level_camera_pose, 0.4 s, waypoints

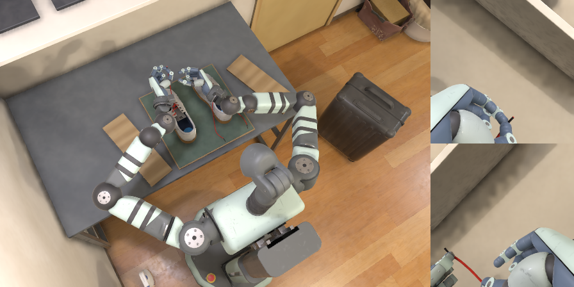R -49 1145 672, -99 -13 -4, -4 -2 100, 9, tips 13 24 105, 13 54 105, 5 37 62, -8 34 56. L -91 1095 674, 49 1 87, 87 0 -49, 0, tips 14 -36 91, 16 -46 92, 6 -38 53, -8 -36 47. Base. Camera 2260, 6 94 35, 100 -6 0
R488786418401487496496498600009t500500500i500500500m500500500r500500500 L477774418549501587587500451000t500500500i500500500m500500500r500500500 B500500500

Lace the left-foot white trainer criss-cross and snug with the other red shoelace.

R484785418401486498498500600009t500499500 L477776418550501587587500450000t501492495i501507496
